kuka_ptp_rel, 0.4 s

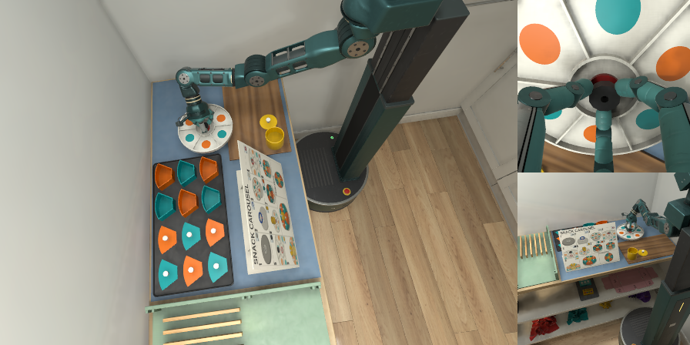R joints 9 60 34 40 -102 81, 644 -16 56, 0 0 -100, 10 -100 0, 28, tips 0 -22 153, 19 11 152, -20 12 152. Torso joints 669. Base. Camera 434 668 1117, 1 -37 -93, -99 14 -6

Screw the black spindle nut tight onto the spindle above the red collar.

PTP_REL {A1 -0.46, A2 -12.03, A3 25.21, A4 -3.61, A5 11.63, A6 35.59}
GRIP(11.0)
SET_thumb({thumb_x 0.0, thumb_y 12.1, thumb_z -7.4})
SET_index({index_x -13.9, index_y -7.7, index_z -10.3})
SET_middle({middle_x 15.7, middle_y -9.0, middle_z -11.4})
